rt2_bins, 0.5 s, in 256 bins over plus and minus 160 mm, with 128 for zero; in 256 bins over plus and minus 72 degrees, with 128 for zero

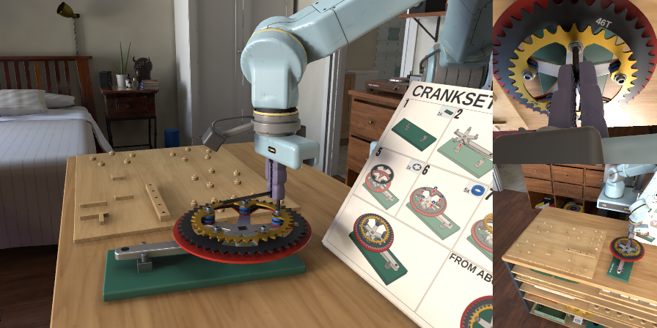R 575 189 943, -1 1 -100, -15 99 1, 4. Base. Camera 822 714 1156, -34 -89 -29, -93 35 1

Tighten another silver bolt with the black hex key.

0 127 127 128 128 128 95 255 128 128 128
